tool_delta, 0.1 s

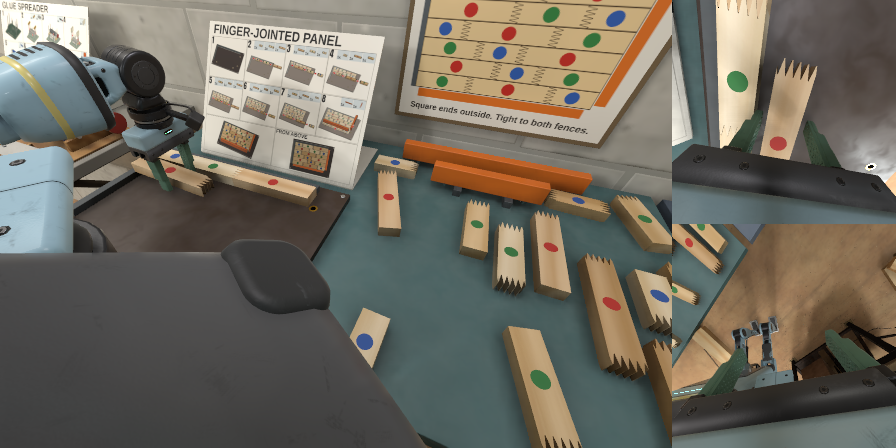R 308 86 -247, 0 100 0, 54 0 -84, 110. L -337 359 522, -2 100 1, -40 0 -92, 58. Base. Head 57 44. Camera 1244, 0 69 72, 100 0 0

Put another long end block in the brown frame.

R501499500 L499499498500500500501 B500500500
